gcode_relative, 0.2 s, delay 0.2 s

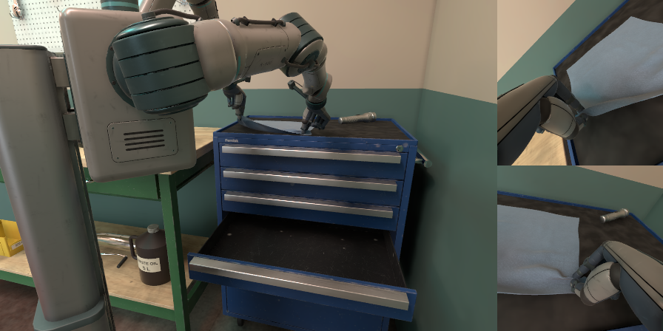R 644 237 400, -16 39 -91, 94 35 -2, 0, tips 18 42 120, 21 56 121, 7 35 81, -8 30 73, -17 31 65. L 475 429 443, 3 1 -100, -71 -70 -2, 0, tips 15 -44 119, 17 -58 121, 7 -32 70, -8 -29 64, -17 -31 56. Camera -15 -597 606, 43 85 -30, 89 -46 -2

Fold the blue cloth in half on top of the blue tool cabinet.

T1 M100 (middle) -0.1 -0.6 -1.4
T1 M100 (ring) 0.1 -0.5 -1.7
T1 M100 (little) -0.3 -0.1 -2.5
